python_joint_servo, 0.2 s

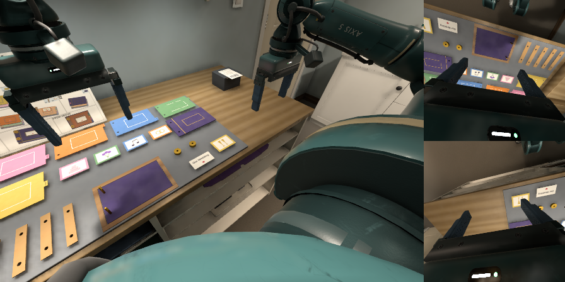R joints 26 96 -7 114 -77 105 -156, 328 -440 191, 0 0 -100, 0 100 0, 110. L joints 116 10 -91 85 -65 96 -104, 417 -24 246, 0 0 -100, 0 100 0, 110. Torso joints 346. Base. Head -38 45. Camera 95 -50 437, 56 -43 -70, -61 -79 0
right.servo_j([0.446, 1.676, -0.116, 1.984, -1.343, 1.832, -2.727])
right.gripper.move(0.110)
left.servo_j([2.026, 0.170, -1.588, 1.482, -1.129, 1.667, -1.810])
left.gripper.move(0.110)
torso.move(0.346)
base.move(0.000, 0.000, 0.000)
head.move(-0.656, 0.777)

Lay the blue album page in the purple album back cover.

right.servo_j([0.432, 1.667, -0.095, 1.985, -1.348, 1.842, -2.722])
left.servo_j([2.025, 0.172, -1.588, 1.483, -1.129, 1.667, -1.811])
base.move(0.002, -0.012, -0.010)
